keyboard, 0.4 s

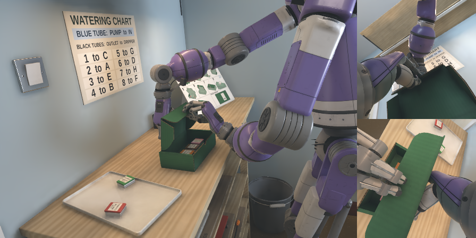R -52 334 936, 31 83 46, -47 55 -69, 96, tips 14 -12 123, 23 105 124, 7 106 125, -10 41 66. L 3 258 894, -90 4 44, 4 100 -1, 0, tips 15 -40 124, 24 -55 126, 7 -56 125, -10 -42 56. Base. Camera 1241, -3 30 95, 99 11 0

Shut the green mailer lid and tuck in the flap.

L> a2 f4 w1 i1 j2 ring 0 -1 0
